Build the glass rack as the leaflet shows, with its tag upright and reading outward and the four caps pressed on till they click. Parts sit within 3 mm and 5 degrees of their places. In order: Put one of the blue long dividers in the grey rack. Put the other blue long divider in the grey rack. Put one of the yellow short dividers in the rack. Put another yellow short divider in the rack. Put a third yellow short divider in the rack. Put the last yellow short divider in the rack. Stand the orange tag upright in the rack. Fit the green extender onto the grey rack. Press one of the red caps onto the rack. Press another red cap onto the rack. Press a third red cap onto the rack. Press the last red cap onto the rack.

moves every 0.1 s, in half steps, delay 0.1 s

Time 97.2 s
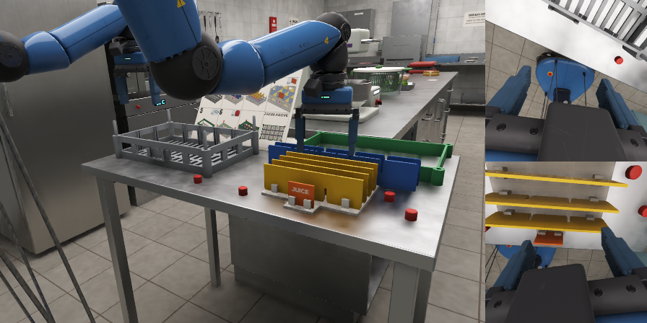C518 R540554419500600500594500466094e480504367 L427532480500600500594500466094e381498420

hold
L488506514503500498500
L470514533507500495500
L451524549
L440530557497500502500
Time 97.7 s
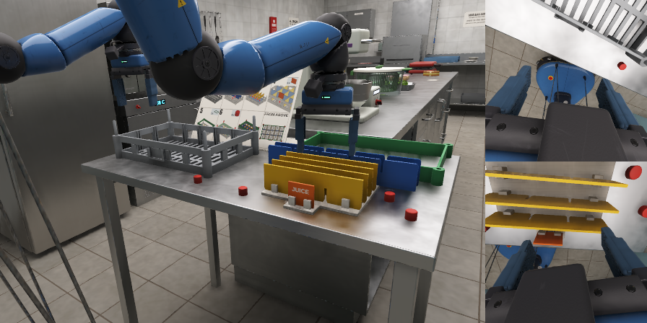C518 R540554419500600500594500466094e480504367 L421535487502600503594499466094e378498421

L435530565495500503500
L434530566497500502500
L441528558
L449524550
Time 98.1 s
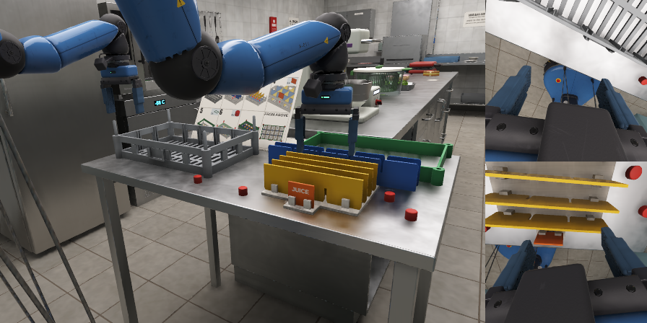C518 R540554419500600500594500466094e480504367 L407542500500600499594500466094e374495429

L467514533
L486504512
hold
hold
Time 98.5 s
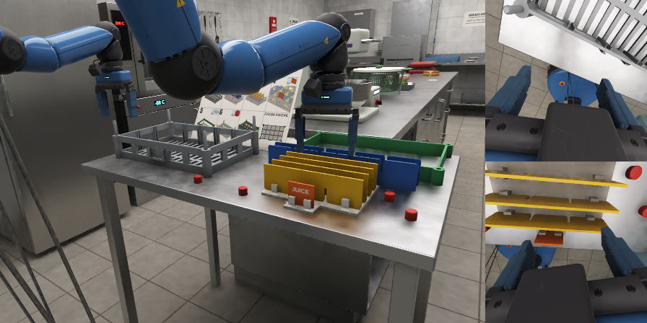C518 R540554419500600500594500466094e480504367 L402544505500600500594500466094e373494431

hold
hold
hold
B503502500
B507505500
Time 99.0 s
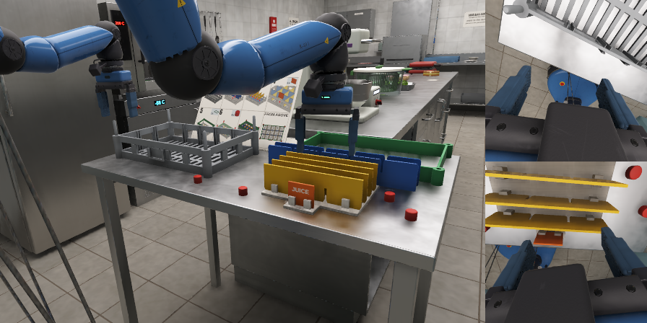C518 R540554419500600500594500466094e480504368 L403544505500600500594500466094e373494431

B512508500
B516510500
B520513500
B523516500
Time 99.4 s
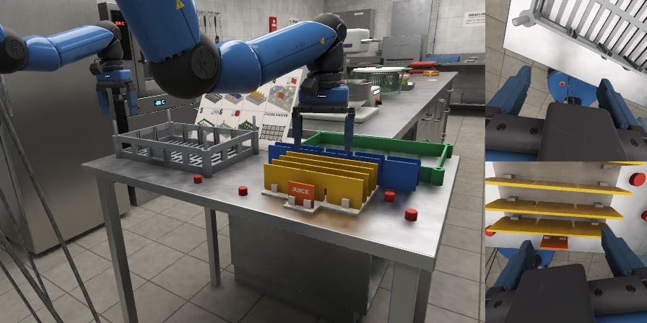C518 R539554425500600500594500466094e478504376 L401543511500600500594500466094e371494439

B527518500
B529519500
B531520500
B533521500
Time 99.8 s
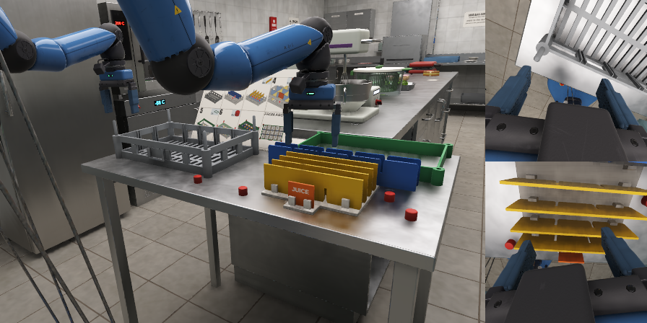C518 R535554440500600500594500466094e474504391 L398543525500600500594500466094e368494454

B534522500
B533522500
B532521500
R499498498 B531520500
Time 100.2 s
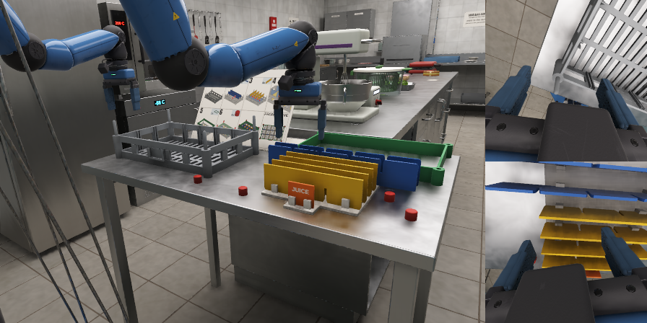C518 R531554457500600500594500466094e470504408 L394544543500600500594500466094e364494471

B530520500
B527518500
B524516500
B520513500
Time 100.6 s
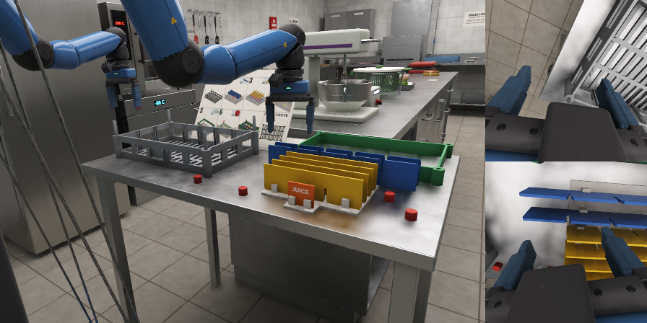C518 R528554472500600500594500466094e467504422 L390544558500600500594500466094e360494485

B517511500
B513508500
B508505500
hold
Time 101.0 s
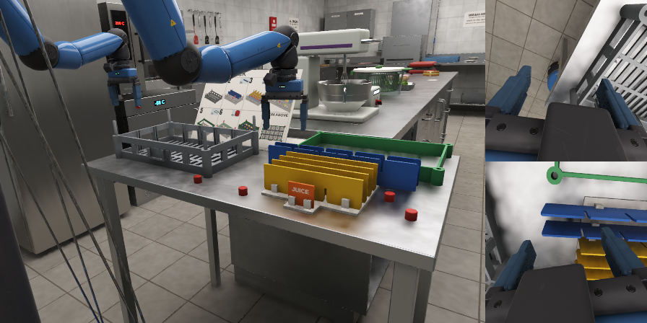C518 R526554480500600500594500466094e465504429 L388544566500600500594500466094e359494492

hold
hold
hold
hold
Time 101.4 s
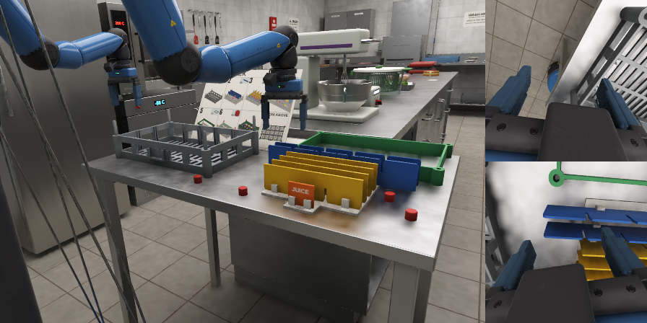C518 R526554480500600500594500466094e465504429 L388543565500600500594500466094e359494492

hold
R519502485500524500460
R536504465500550500460
R542504459500564500460
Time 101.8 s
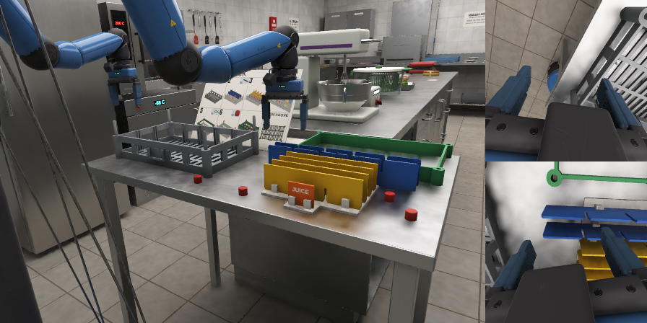C518 R529554478500600500589500454094e467504428 L388544566500600500594500466094e359494492

R540504463500570500500
R535504466500572500460
R532504468500572500460
R531504471499572498464
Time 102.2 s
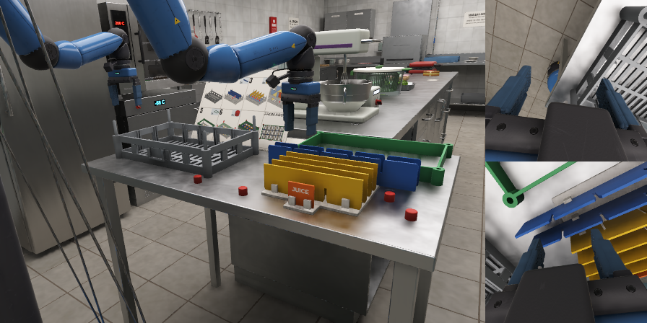C518 R537555470499600500553501415054e471503426 L389543565500600500594500466094e359494492

R531502471499574498500
R531502471500574500500
R532504468500572500500
R535504466500572500500
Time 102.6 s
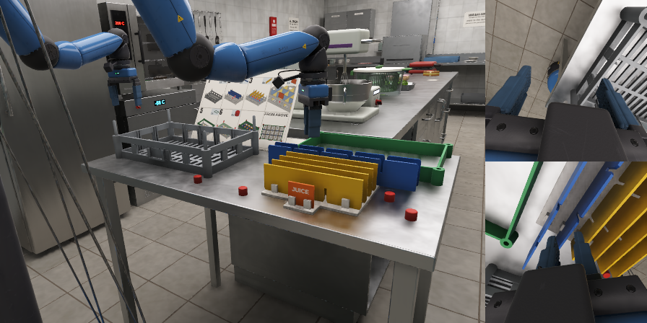C518 R544556463500600500499500400024e475502425 L388544566500600500594500466094e359494492

R536504465500570500500
R538504464500564500500
R536504465500554500500
R524502478500532500500
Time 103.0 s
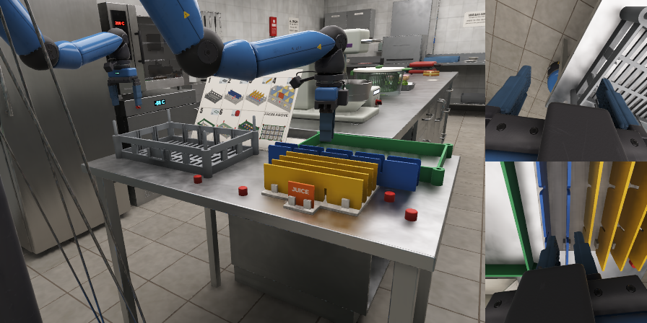C518 R552557456499600500450500413024e480500424 L388544566500600500594500466094e359494492

R507500493
hold
hold
hold
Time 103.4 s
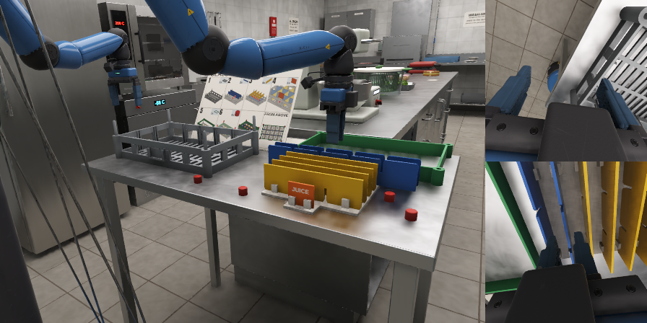C518 R554557454499600500443500418024e481499424 L388544566500600500594500466094e359494492

hold
R500524500499500498500
R499550498
R497562500
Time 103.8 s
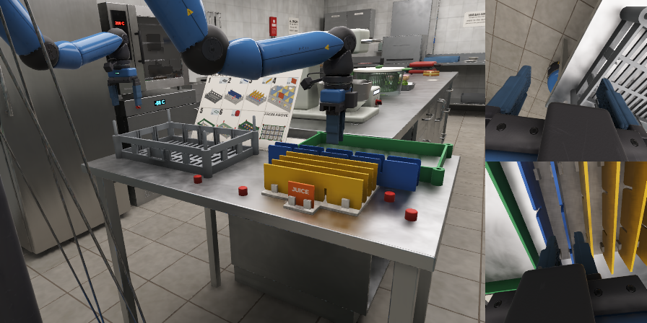C518 R554561454500600500443500418024e480499424 L388544566500600500594500466094e359494492

R500560500
R500554500
R500544500
R500524500
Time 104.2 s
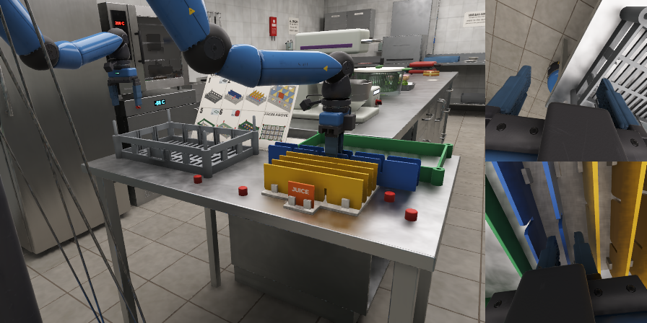C518 R554574454500600500443499418024e482498425 L388544566500600500594500466094e359494492

hold
hold
R499500498499500498500
hold
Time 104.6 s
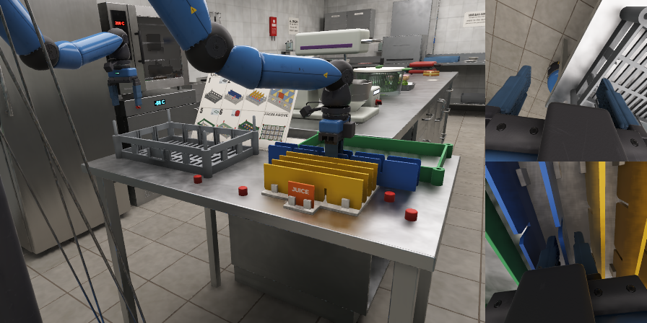C518 R554576454500600500443500418024e482498425 L388544566500600500594500466094e359494492

R500500500500500500476
hold
hold
hold
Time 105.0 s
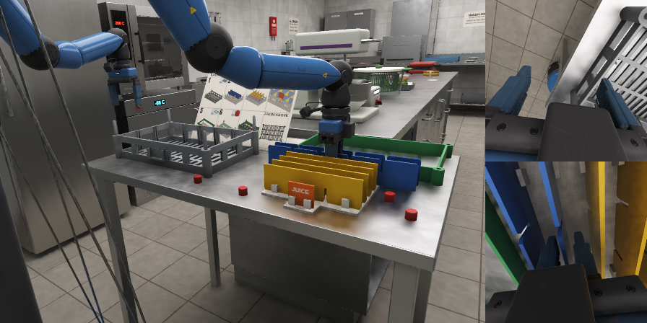C518 R554576454500600499443500418017e482498425 L388544566500600500594500466094e359494492

hold
hold
R500484500
R500458500
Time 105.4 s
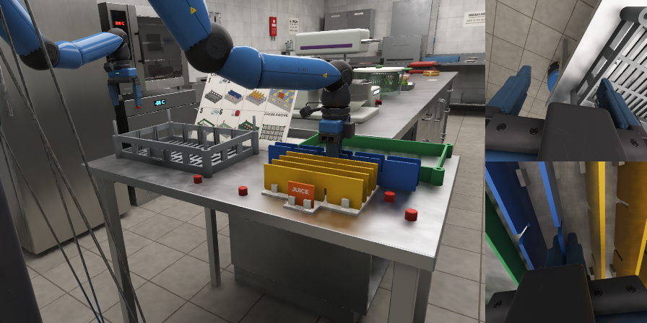C518 R554575454500600499443500418008e482498425 L388544566500600500594500466094e359494492

R492442503
R483442507
R463448521
R438454536
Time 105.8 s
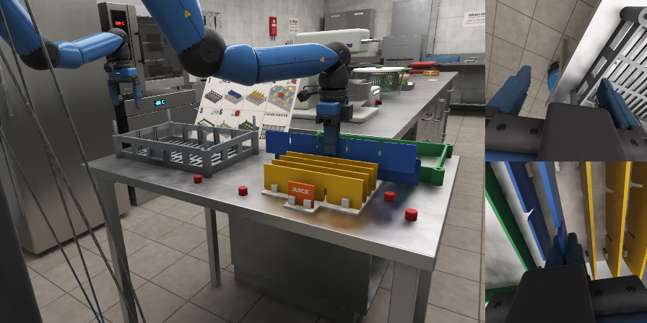C518 R550563456501600500443500418008e477501424 L388543566500600500594500466094e359494492

R417460548
R402470556501500502500
R397478559
R396484560
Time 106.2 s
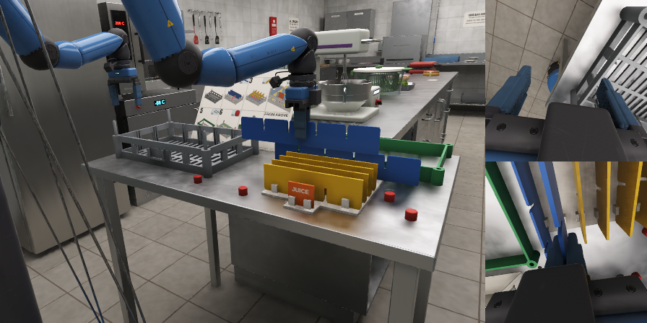C518 R530556467501600500443500418008e464506423 L388544566500600500594500466094e359494492

R394490562
R394494562502500503500
R394494562
R396496560
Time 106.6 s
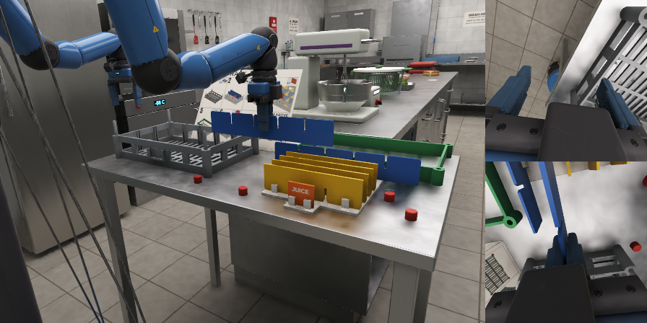C518 R507553480500600500443500418008e454508422 L388544566500600500594500466094e359494492

R394498562502500503500
R394498562
R394498562
R394498562
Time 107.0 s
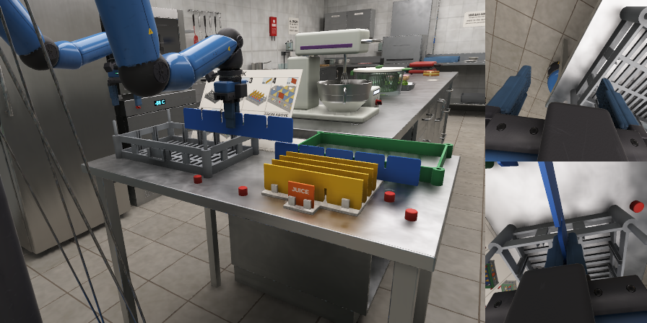C518 R483553493499600501443500418008e449508423 L388544566500600500594500466094e359494492

R394498562502500503500
R395498563
R395498563
R394500562
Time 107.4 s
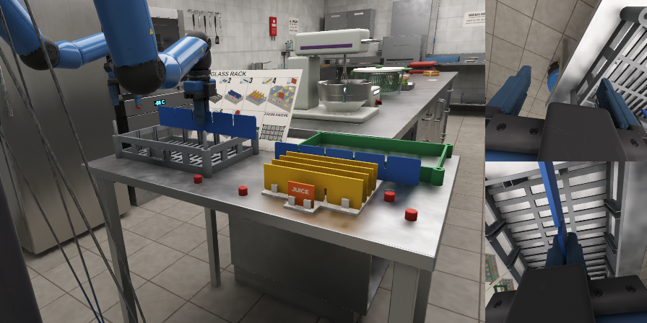C518 R460553506498600501443500418008e445507428 L388544566500600500594500466094e359494492

R399502558
R412504552502500503500
R439504538
R471502518
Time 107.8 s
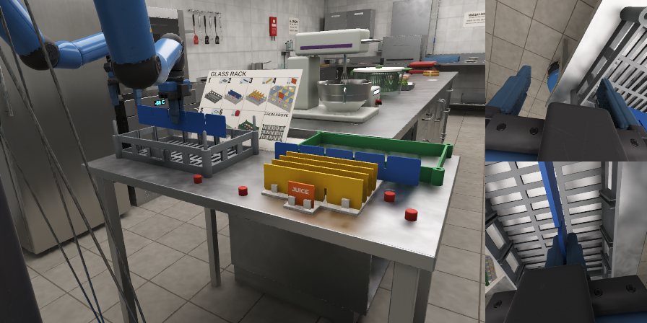C518 R442553517498600502443500418008e442505436 L388544566500600500594500466094e359494492

hold
hold
hold
hold
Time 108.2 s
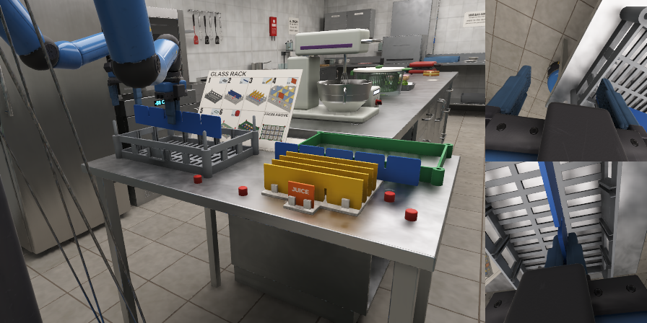C518 R441553517497600502443500418008e442505437 L388543566500600500594500466094e359494492

R500504497500500500504
R502508496
R500514497
R502520499
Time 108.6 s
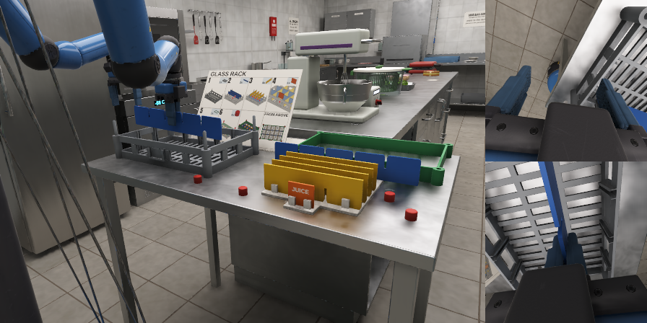C518 R441555517497600502443500418008e442505436 L388544566500600500594500466094e359494492

R503520498
R505518497500500500500
R502520496499500498500
R500528500
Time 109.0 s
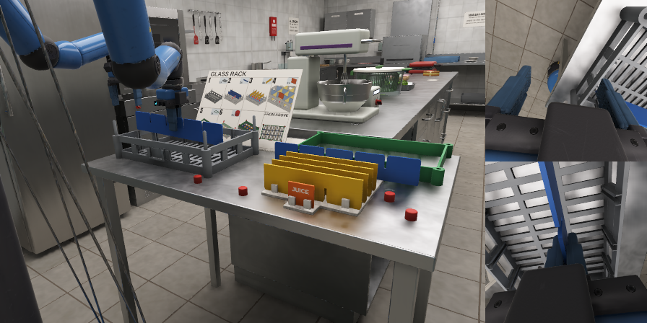C518 R442560516497600502443500418008e442506435 L388544566500600500594500466094e359494492

R498548501498500497500
R497568502495500493500
R498564501
R500546500
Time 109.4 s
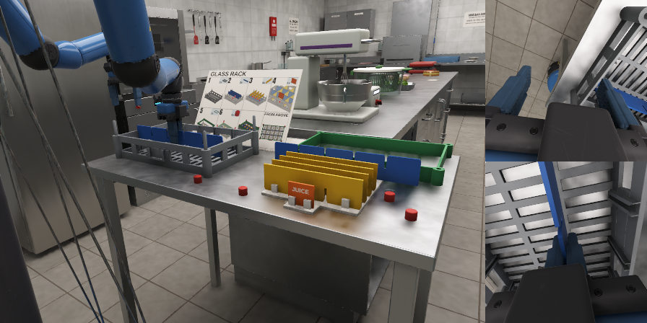C518 R441573516501600499443499418008e441505438 L388544566500600500594500466094e359494492

R500524500
hold
hold
hold
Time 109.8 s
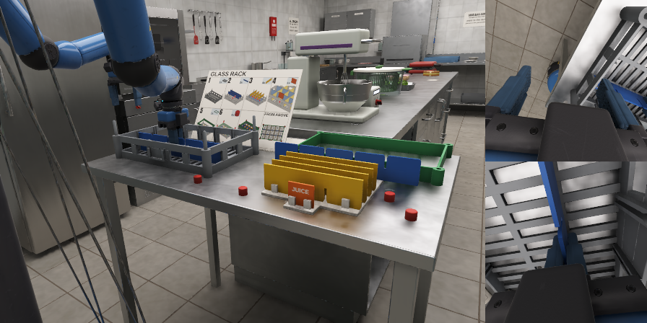C518 R442576517501600500443500418008e441505438 L388543565500600500594500466094e359494492

R500502500498500501516
hold
R499502498500500500500
hold
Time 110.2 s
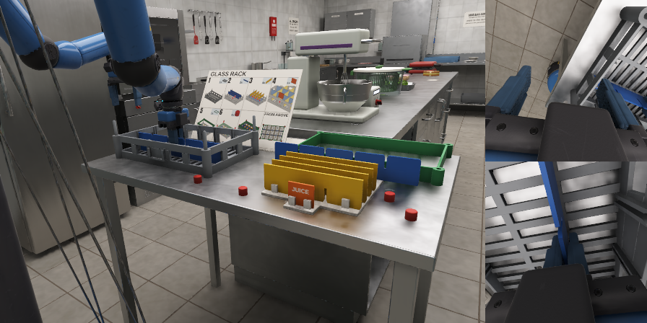C518 R441576516500600499443499418024e441505438 L388544566500600500594500466094e359494492

hold
hold
R500494500
R500468500
